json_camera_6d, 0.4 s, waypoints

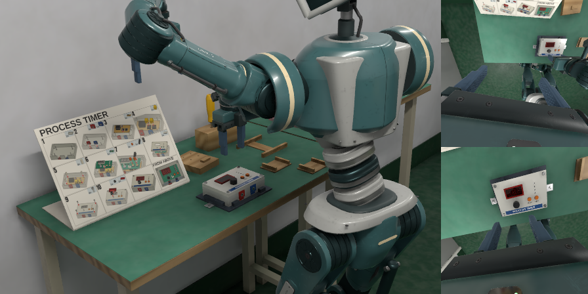R 35 0 1674, 4 92 39, 71 -30 64, 60. L -151 -184 1446, 4 92 38, 84 -24 48, 110. Base. Camera 818, -4 -92 -38
{"right": {"position": [0.035, 0.000, 1.674], "rotation": [-0.707, -0.251, 0.661, 0.706, -0.299, 0.642], "gripper": 0.060}, "left": {"position": [-0.151, -0.184, 1.446], "rotation": [-0.536, -0.303, 0.788, 0.843, -0.241, 0.481], "gripper": 0.110}, "base": [0.000, 0.000, 0.000]}

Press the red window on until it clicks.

{"right": {"position": [0.035, -0.001, 1.672], "rotation": [-0.709, -0.249, 0.660, 0.705, -0.299, 0.643], "gripper": 0.060}, "left": {"position": [-0.152, -0.184, 1.446], "rotation": [-0.536, -0.303, 0.788, 0.843, -0.241, 0.481], "gripper": 0.110}, "base": [0.000, 0.000, 0.000]}
